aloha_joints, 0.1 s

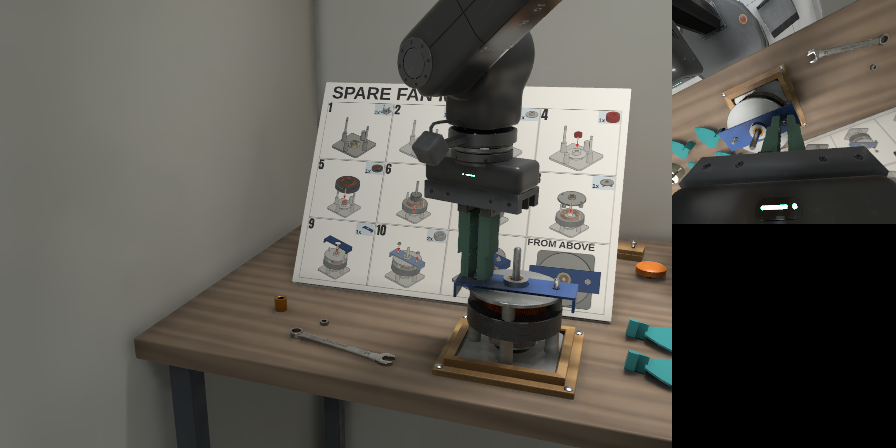R joints -60 24 105 0 52 -102, 305 298 102, 0 0 -100, 31 95 0, 9. Torso joints 435. Base. Camera -423 157 383, 88 37 -30, 38 -92 -2
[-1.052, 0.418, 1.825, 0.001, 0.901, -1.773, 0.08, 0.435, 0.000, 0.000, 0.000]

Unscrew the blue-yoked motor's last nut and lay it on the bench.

[-1.054, 0.417, 1.825, -0.001, 0.902, -2.249, 0.00, 0.435, 0.000, 0.000, 0.000]
